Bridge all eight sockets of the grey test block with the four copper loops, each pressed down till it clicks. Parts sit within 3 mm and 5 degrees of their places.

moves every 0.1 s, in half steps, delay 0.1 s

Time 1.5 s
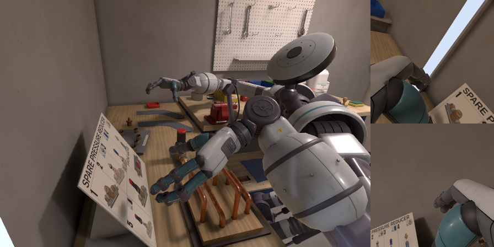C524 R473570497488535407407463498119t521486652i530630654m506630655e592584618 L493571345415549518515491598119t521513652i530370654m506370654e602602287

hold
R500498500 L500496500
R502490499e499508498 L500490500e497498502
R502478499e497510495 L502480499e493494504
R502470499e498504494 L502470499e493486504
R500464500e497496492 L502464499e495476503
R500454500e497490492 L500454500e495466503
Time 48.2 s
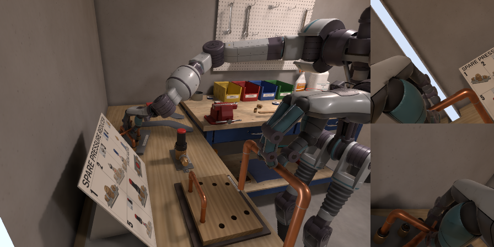C524 R433611479464591519422459547009t520545653i533575654m507575655e539523538 L541548326451586487583551523010t521458653i533428655m509427654e695533294

hold
hold
hold
hold
R502498499t504529488i499486495m500486494
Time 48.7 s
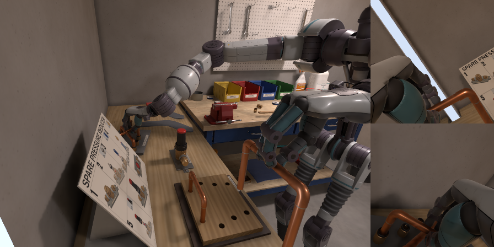C524 R433611479464592518421460547009t520544653i533574654m507574655e539523539 L540548326451586487583551523010t521458653i533428655m509427654e695533294

R503502501t501510497i500495499m500495498
Rt501500500i500501500m500501500 L503502501
Rt500500499i499501500
R502502499t500500499i499501500m500501500
Ri499501500
Rt500498500i500503499m500503499
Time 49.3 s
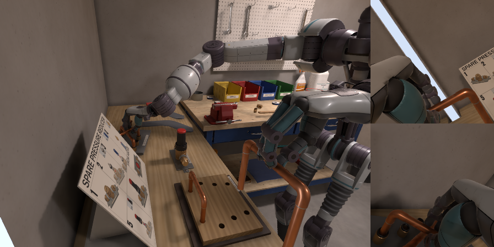C524 R433611479464592518421460547014t521542653i533576655m508576655e539523538 L541548326451586487583551523010t521458653i533428655m509427654e695533294

Rt500493500i500506499m500506499
Rm501506499
Rt501496500i501503500m501502500
R503496501i501499500m501499500
R509480496
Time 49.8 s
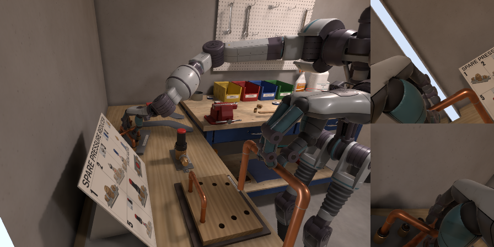C524 R433611479464592518421460547026t521536653i533582654m509582654e539523538 L541548326451586487583551523010t521458653i533428655m509427654e695533294

R518464488e500476507
R536458467501494502500t500501500m500499500e500472507
R553462446504490502500e499478503
R568480429504486502500e498488497
R571488419502484503500e495492489
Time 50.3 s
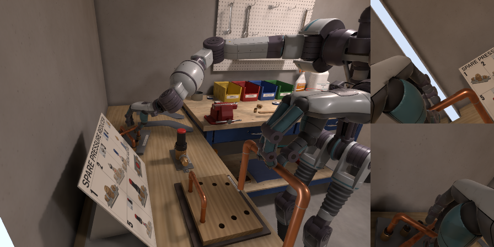C524 R442603471462591518420458543023t521536653i534580654m509580654e539519540 L541548326451586487583551523010t521458653i533428655m509427654e695533294

R573492415502482503500e495496482
R575494414505482504500e494498477
R576492416503482505500e493498471
R577496417502482503500e492500469
R576494416502482503500e491500465
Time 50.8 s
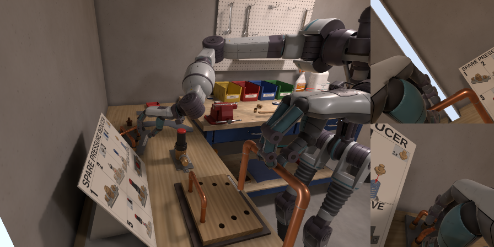C524 R461601449456589514416454528023t521536653i534580654m509580654e538517536 L541548326451586487583551523010t521458653i533428655m509427654e695533294

R575492414505482504500e492500459
R575492414505482504500e493500454
R573492415502482503500e492500452
R576496416502482503500e492500448
R576496416502482503500e492504445
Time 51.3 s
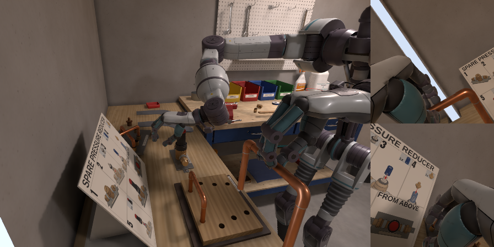C524 R480599427451586509415450513023t521536653i534580654m509580654e536517525 L541548326451586487583551523010t521458653i533428655m509427654e695533294

R573490415503482505500e495500441
R574492417505482504500e497500437
R577494417505482504500e497502435
R576492416503482505500e499502433
R576494416502482503500e501504432
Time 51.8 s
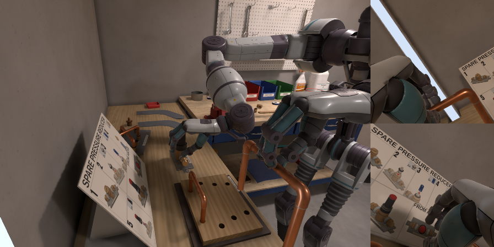C524 R499597405446584504416446497023t521536653i534580654m509580654e534518509 L541548326451586487583551523010t521458653i533428655m509427654e695533294

R574494417502482503500e504502430
R574492417502482503500e506502429
R570496417503482505500e507502428
R552510427502484503500e510510436
R531522441502488503500e510514450
